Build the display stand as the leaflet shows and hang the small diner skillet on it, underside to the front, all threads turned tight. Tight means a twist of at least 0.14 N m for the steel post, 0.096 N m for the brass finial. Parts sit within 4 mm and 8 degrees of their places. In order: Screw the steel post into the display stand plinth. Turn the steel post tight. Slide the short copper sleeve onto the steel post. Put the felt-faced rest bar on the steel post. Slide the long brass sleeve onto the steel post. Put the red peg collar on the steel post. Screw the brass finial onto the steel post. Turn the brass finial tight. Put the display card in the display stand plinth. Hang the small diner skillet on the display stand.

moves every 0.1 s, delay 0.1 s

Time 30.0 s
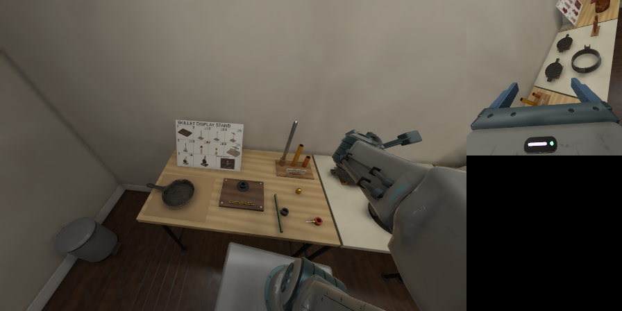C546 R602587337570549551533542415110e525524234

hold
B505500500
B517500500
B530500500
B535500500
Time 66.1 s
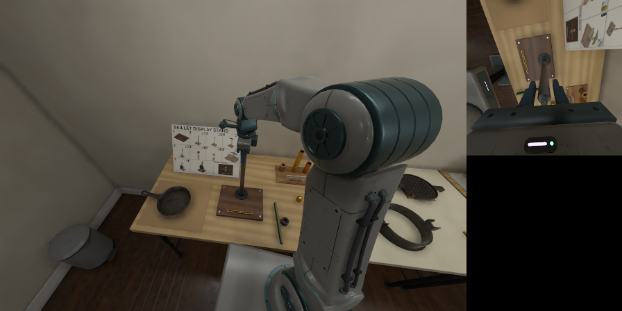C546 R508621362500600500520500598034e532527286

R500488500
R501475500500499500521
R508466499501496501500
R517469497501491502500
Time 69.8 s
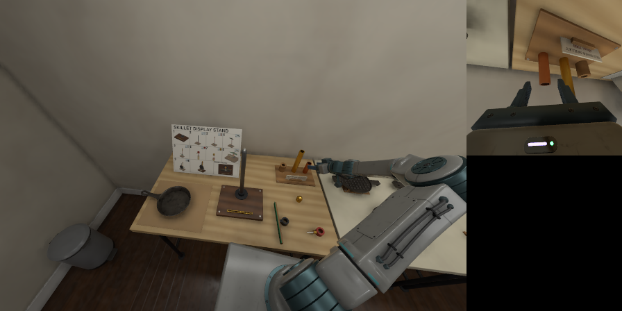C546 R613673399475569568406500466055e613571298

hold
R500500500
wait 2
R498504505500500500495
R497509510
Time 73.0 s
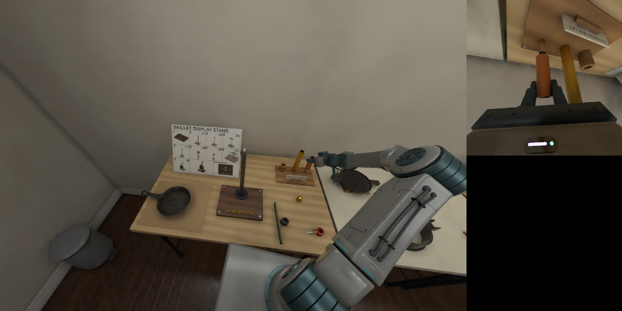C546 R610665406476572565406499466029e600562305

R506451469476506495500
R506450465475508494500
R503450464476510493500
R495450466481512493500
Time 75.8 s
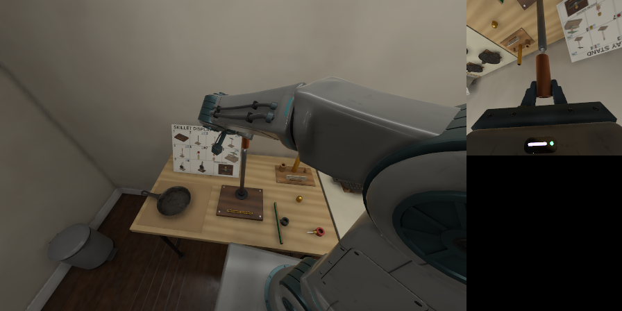C546 R510588365540569560417500556029e535521262

R501500500
hold
R500503500
R500508500501500500500
R501512501
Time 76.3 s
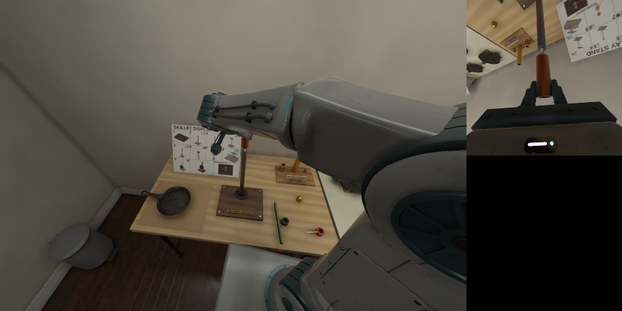C546 R510588365540569560417500556029e535521262

R501512500501500500500
R500511500
R500511500
R500508500
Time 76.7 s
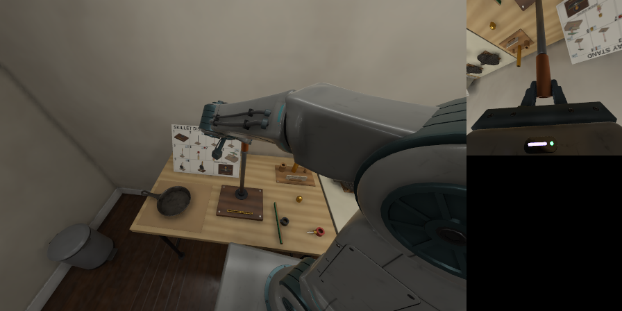C546 R510594365540568561417499556029e534521264

hold
R500500499
hold
hold
R500512500
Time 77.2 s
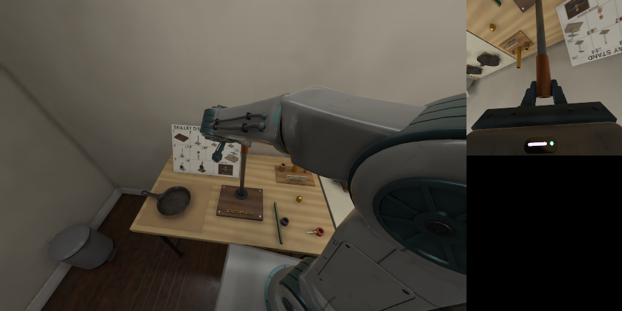C546 R510596365540568561417499556029e534521264

R500526500
R500543500
R500552500
R500558500
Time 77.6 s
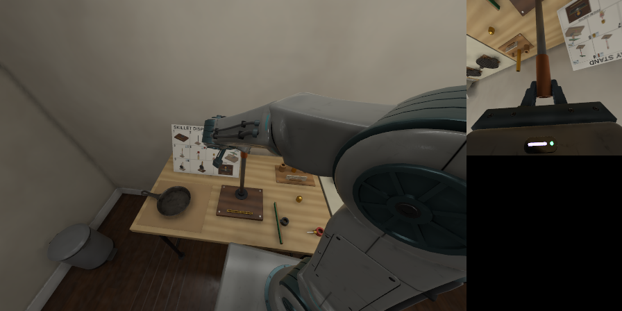C546 R510608365541568561417499556029e530523271

R500559500
R500559500
R500559500500500500500e470517535
R500559500
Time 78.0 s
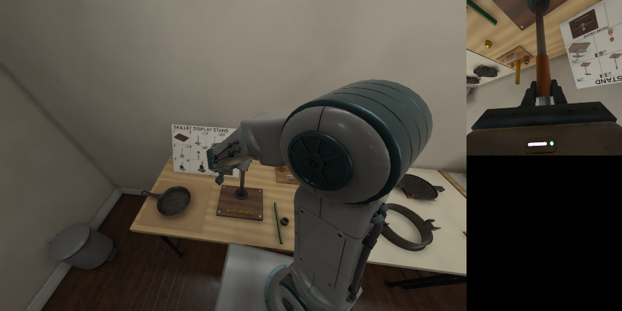C546 R510632366540568561417499556029e520528285

R499559500
R500559500
R500557500
R500549500
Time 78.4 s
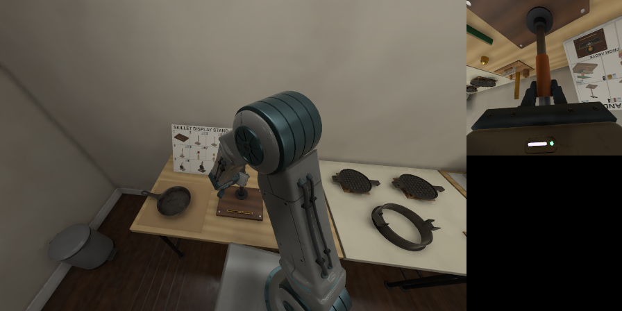C546 R510656366540568561417499556029e507540300

R500539500
R500527500
R500518500
R500508500
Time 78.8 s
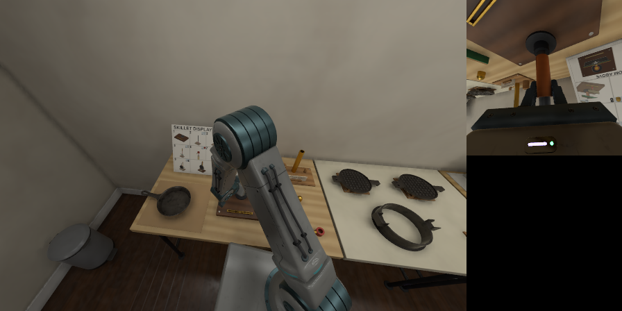C546 R510671366540568561417499556029e501548308

R500503500
hold
hold
R500501500500500500519
hold
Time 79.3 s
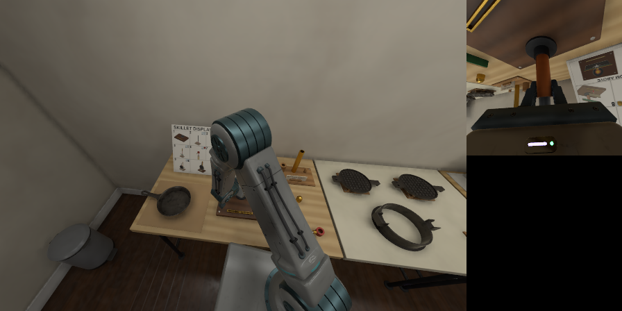C546 R510672366540568562417499556029e501549309

hold
hold
hold
hold
R494495491
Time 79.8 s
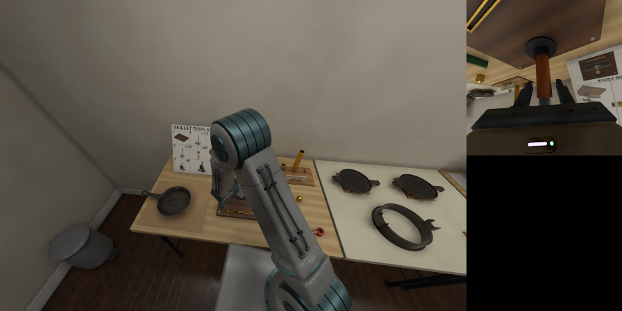C546 R510672366540568562417499556048e500549309

R489489480500501500492
R491480470500505501500
R501473467501510503500
R520468470501517505500
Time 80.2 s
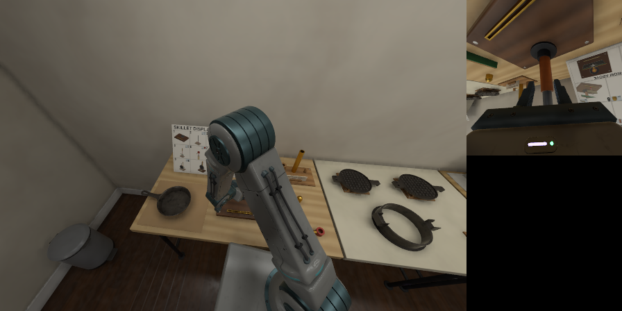C546 R507665356543568559421497561040e502542301

R536465475502522507500
R545463478502525507500
R547463478502526508500
R547463478502527508500
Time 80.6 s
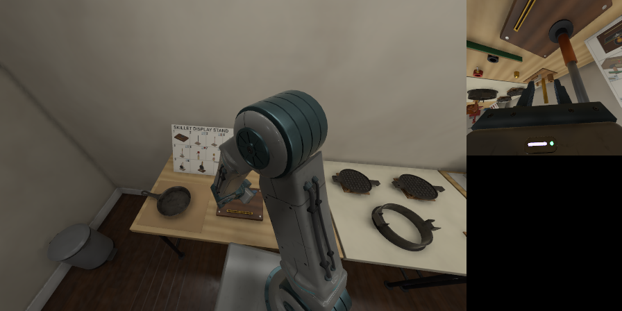C546 R523651346553572546445488582040e516531288

R546463478502527507500
R545463478502527507500
R545463477502527508500
R545465478503528508500
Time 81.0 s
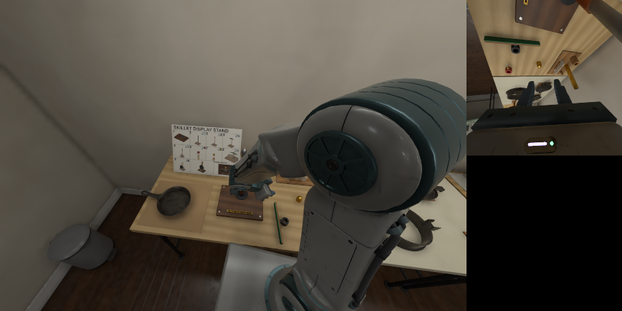C546 R541636336558577527480481596040e532523272

R543468479503528508500
R539475482502528508500
R535481484502529508500
R531489487502529508500
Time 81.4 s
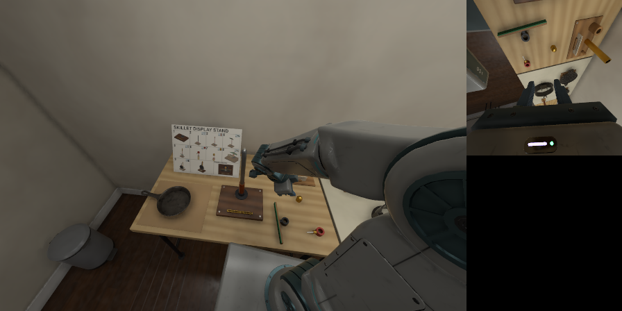C546 R557626329555583508521478595040e540521259

R526496490502529508500
R520506493502528508500
R515514496502528508500
R510523501503528508500
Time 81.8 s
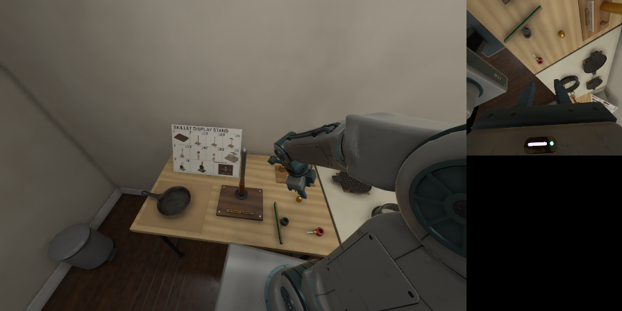C546 R565627325544589490559480578040e541521262

R505530504503528508500
R499540508503528508500
R494548511502528508500
R490553514502526508500
